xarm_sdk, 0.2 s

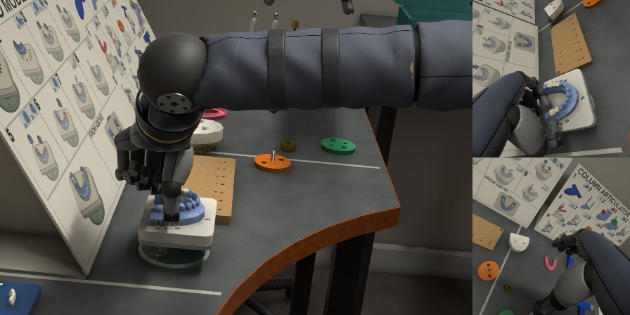R 439 49 241, 0 0 -100, 100 0 0, 96, tips 15 -12 123, 21 106 124, 4 106 125, -13 107 122, -28 104 102. L 544 452 65, 0 1 -100, -41 91 1, 9, tips 17 -30 106, 18 -64 108, 6 -43 74, -10 -41 65, -22 -40 58. Camera 361 1225 472, 13 -91 -39, -98 -17 9
right.set_servo_cartesian([438.8, 49.4, 241.1, -180.0, 0.0, 90.0])
right.set_gripper_position(850)
right.move_thumb(14.9, -12.0, 123.1)
right.move_index(21.1, 105.6, 124.2)
right.move_middle(3.9, 106.3, 125.3)
right.move_ring(-12.6, 106.7, 121.6)
right.move_little(-28.2, 104.3, 102.2)
left.set_servo_cartesian([543.7, 451.8, 65.1, 179.5, 0.0, -156.0])
left.set_gripper_position(80)
left.move_thumb(17.2, -29.7, 106.3)
left.move_index(17.6, -64.3, 107.6)
left.move_middle(5.8, -43.2, 73.5)
left.move_ring(-10.3, -40.9, 65.0)
left.move_little(-21.7, -39.9, 57.7)

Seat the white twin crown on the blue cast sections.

right.set_servo_cartesian([438.9, 49.3, 241.4, -180.0, 0.0, 90.0])
left.set_servo_cartesian([542.0, 451.1, 83.8, 179.6, 0.0, -155.5])
left.set_gripper_position(283)
left.move_thumb(15.2, -13.7, 109.3)
left.move_index(15.6, -80.3, 110.6)
left.move_middle(5.7, -43.3, 73.7)
left.move_ring(-10.3, -39.9, 66.0)
left.move_little(-22.0, -40.2, 58.7)
